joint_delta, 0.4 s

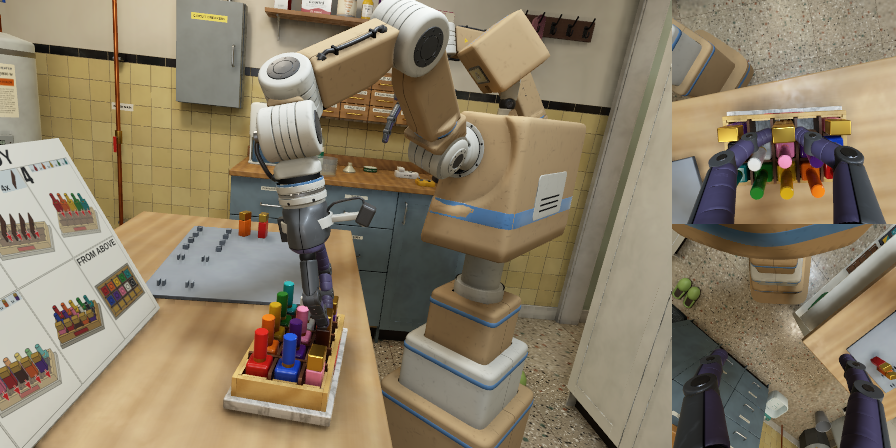R joints 162 -20 -115 72 -50 77 106, 279 50 1140, 0 0 -100, 0 100 0, 126, tips 0 -74 146, 0 74 147. L joints 20 134 -85 83 -54 49 -2, -70 681 954, -22 -16 -96, -58 81 0, 21, tips 0 19 146, 0 -19 146. Torso joints 436. Base. Camera -418 1071 1223, 64 -72 -27, -73 -68 10

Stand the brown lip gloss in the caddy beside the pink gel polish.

L513490493505505484509485t500484494i500523491 B500500500
